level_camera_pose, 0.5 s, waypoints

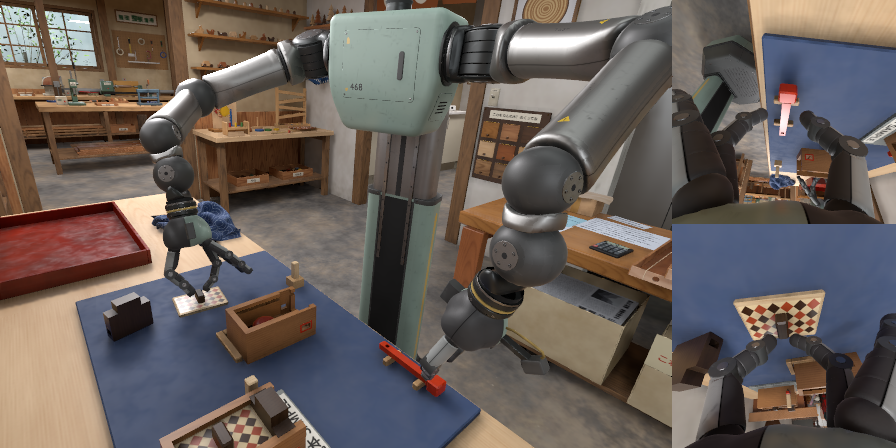R -265 408 653, 24 92 -30, 84 -4 54, 14, tips 0 -18 144, 23 101 130, 0 14 145, -23 101 131. L 176 387 434, -19 94 29, -77 4 -64, 37, tips 0 28 145, 23 -100 131, 0 -27 147, -23 -103 129. Base. Camera 460, 2 37 93, 100 -5 0
R434602413524592470584496554014t500500500i500500500m500500500r500500500 L544597358481594529423504436037t500500500i500500500m500500500r500500500 B500500500

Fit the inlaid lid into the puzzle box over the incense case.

R434606413524592470584496554000t500504500i500501499m500497501r500502498 Li500497497m500500501
